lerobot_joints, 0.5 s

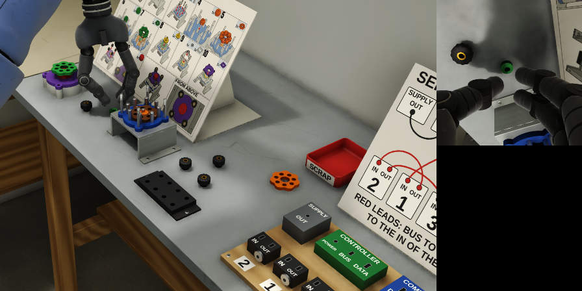R joints 129 -6 -128 106 -56 32 -137, 636 102 50, -2 -25 -97, 87 -48 11, 12, tips 0 -18 177, 15 16 178, -15 17 178. Torso joints 546. Camera -158 -977 832, 60 57 -56, 71 -70 5
{"j1.pos": 128.9, "j2.pos": -6.5, "j3.pos": -128.0, "j4.pos": 105.8, "j5.pos": -55.7, "j6.pos": 32.2, "j7.pos": -137.0, "grip.pos": 8, "thumb_x.pos": 0.0, "thumb_y.pos": -18.3, "thumb_z.pos": 176.6, "index_x.pos": 15.2, "index_y.pos": 16.3, "index_z.pos": 178.1, "middle_x.pos": -15.2, "middle_y.pos": 16.5, "middle_z.pos": 178.3, "t1.pos": 546.2}

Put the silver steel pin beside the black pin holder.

{"j1.pos": 126.3, "j2.pos": 5.2, "j3.pos": -118.9, "j4.pos": 104.3, "j5.pos": -63.1, "j6.pos": 38.7, "j7.pos": -88.9, "grip.pos": 8, "thumb_x.pos": 0.0, "thumb_y.pos": -18.7, "thumb_z.pos": 176.6, "index_x.pos": 15.2, "index_y.pos": 16.6, "index_z.pos": 178.1, "middle_x.pos": -15.2, "middle_y.pos": 17.0, "middle_z.pos": 178.3, "t1.pos": 545.0}
